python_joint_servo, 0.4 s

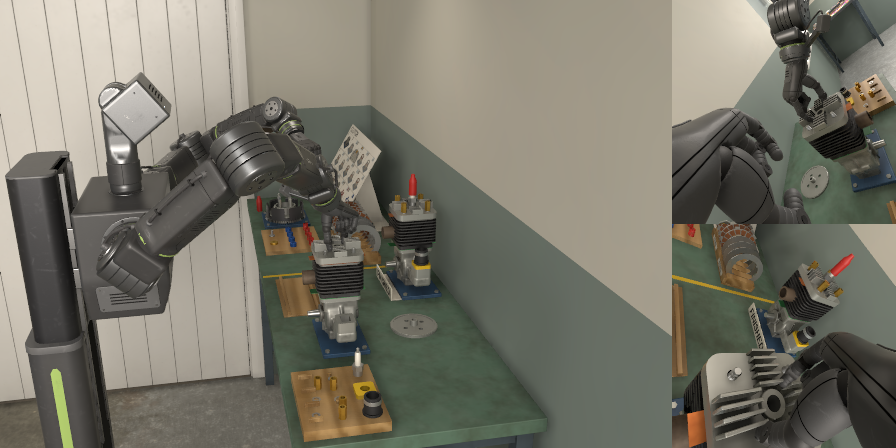R joints 138 23 -127 111 105 -34 37, 482 3 225, 0 -1 -100, 73 69 -1, 24, tips 13 14 105, 13 64 105, 5 38 53, -9 35 48, -18 35 43. L joints 103 75 -77 108 131 -66 -33, 449 229 311, 11 -29 -95, -35 88 -31, 18, tips 14 -18 90, 14 -60 91, 5 -36 62, -8 -34 55, -18 -32 50. Torso joints 621. Base. Camera 230 -1392 776, 17 93 -34, 98 -18 -2
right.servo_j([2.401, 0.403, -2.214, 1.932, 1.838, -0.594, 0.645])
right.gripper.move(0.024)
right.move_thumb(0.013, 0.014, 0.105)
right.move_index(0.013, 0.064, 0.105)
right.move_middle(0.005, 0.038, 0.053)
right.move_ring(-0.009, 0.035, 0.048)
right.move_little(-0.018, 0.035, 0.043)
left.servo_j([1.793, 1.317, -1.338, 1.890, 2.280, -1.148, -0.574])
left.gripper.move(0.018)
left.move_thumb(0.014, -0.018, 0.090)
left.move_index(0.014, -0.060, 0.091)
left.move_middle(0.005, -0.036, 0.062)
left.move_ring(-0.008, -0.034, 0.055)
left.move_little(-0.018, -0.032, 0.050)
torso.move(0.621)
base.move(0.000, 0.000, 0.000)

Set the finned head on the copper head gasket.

right.servo_j([2.398, 0.401, -2.218, 1.936, 1.827, -0.588, 0.655])
right.gripper.move(0.032)
right.move_thumb(0.013, 0.009, 0.105)
right.move_index(0.013, 0.069, 0.105)
right.move_ring(-0.009, 0.034, 0.047)
left.servo_j([1.793, 1.316, -1.338, 1.887, 2.281, -1.150, -0.576])
left.move_middle(0.005, -0.037, 0.062)
left.move_little(-0.017, -0.033, 0.050)
